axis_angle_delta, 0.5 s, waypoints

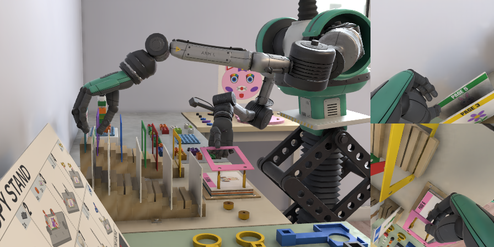R 357 109 98, 17 98 -10, 15 -12 -98, 0, tips 16 41 124, 22 54 125, 4 53 125, -12 50 121, -27 51 109. L 703 380 216, 18 1 -98, -98 0 -18, 15, tips 15 -32 124, 21 -62 125, 4 -61 125, -12 -62 121, -28 -64 110. Base. Camera 663 1334 391, -17 -97 -17, -99 17 1

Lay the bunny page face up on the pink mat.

right position: -0.1 0.0 -1.5; rotation: 0.73 -0.39 -0.57 0.7; thumb: 0.0 1.3 -0.5; index: -0.1 -0.8 -0.3; middle: 0.1 -0.1 -0.1; ring: 0.0 -0.2 -0.1; little: 0.0 0.1 0.0
left position: 0.1 0.0 -2.3; rotation: 0.76 -0.61 0.23 0.1; gripper: 0.3; thumb: 0.0 -0.6 0.0; index: 0.0 0.6 0.0; middle: 0.0 0.8 0.0; ring: 0.0 0.6 0.0; little: 0.0 0.9 0.0
base: 0.0 0.0 0.0
